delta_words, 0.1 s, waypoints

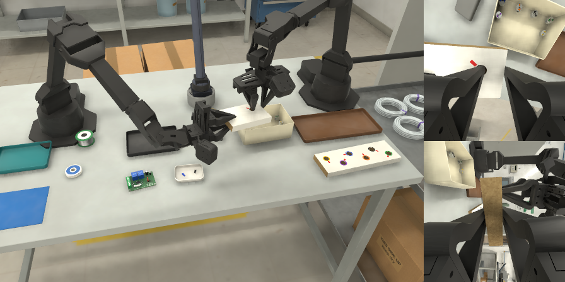R 55 560 733, 89 6 45, 5 -100 3, 17. L 130 550 784, 2 100 2, 89 -3 45, 27. Camera 1562, 0 65 76, 100 0 0

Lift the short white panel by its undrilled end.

R left 2 near 2 cw 1 close 9 L near 2 tipaway 0 open 8
